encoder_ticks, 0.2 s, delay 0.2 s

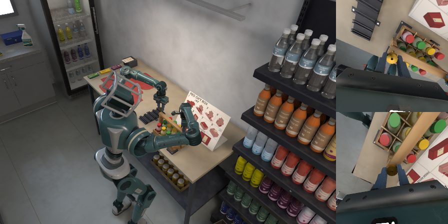R joints 115 44 -110 108 -74 84 -77, 435 -185 1042, 0 -1 -100, 69 72 0, 28. L joints 114 27 -102 100 -70 86 86, 430 76 1072, 0 1 -100, 26 -97 -1, 28. Torso joints 412. Base. Camera -511 -1102 2331, 50 57 -65, 77 -63 3
3356,2550,801,3272,1209,2998,1175,28,3341,2353,885,3191,1257,3022,3021,28,412,0,0,2048

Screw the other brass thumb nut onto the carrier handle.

3354,2550,800,3272,1208,2996,1174,0,3338,2344,885,3184,1254,3017,3030,1,412,0,0,2048
